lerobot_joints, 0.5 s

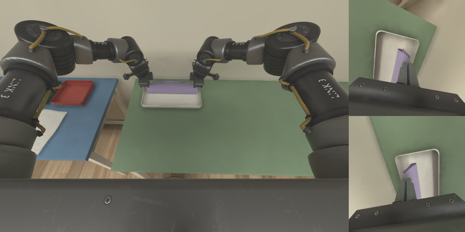R joints 93 10 -117 71 -54 -11 62, 699 -127 161, 43 0 -90, -90 0 -43, 3. L joints 94 14 -119 73 -52 -10 61, 704 160 161, 43 0 -90, 90 1 43, 3. Torso joints 816. Base. Head 0 57. Camera 120 0 698, 54 0 -84, 0 -100 0
{"right_j1.pos": 93.4, "right_j2.pos": 10.3, "right_j3.pos": -116.6, "right_j4.pos": 71.0, "right_j5.pos": -54.4, "right_j6.pos": -11.1, "right_j7.pos": 62.2, "right_grip.pos": 2, "left_j1.pos": 94.2, "left_j2.pos": 14.0, "left_j3.pos": -118.6, "left_j4.pos": 72.6, "left_j5.pos": -51.8, "left_j6.pos": -10.2, "left_j7.pos": 60.8, "left_grip.pos": 2, "t1.pos": 815.8, "forward.pos": 0.0, "left.pos": 0.0, "turn_left.pos": 0.0, "pan.pos": 0.0, "tilt.pos": 57.3}

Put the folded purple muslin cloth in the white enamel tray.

{"right_j1.pos": 87.5, "right_j2.pos": 1.1, "right_j3.pos": -121.5, "right_j4.pos": 43.6, "right_j5.pos": -46.7, "right_j6.pos": -1.1, "right_j7.pos": 50.8, "right_grip.pos": 4, "left_j1.pos": 87.8, "left_j2.pos": 5.1, "left_j3.pos": -121.2, "left_j4.pos": 44.9, "left_j5.pos": -45.5, "left_j6.pos": -0.3, "left_j7.pos": 48.6, "left_grip.pos": 4, "t1.pos": 814.2, "forward.pos": 0.0, "left.pos": 0.0, "turn_left.pos": 0.0, "pan.pos": -0.2, "tilt.pos": 57.3}
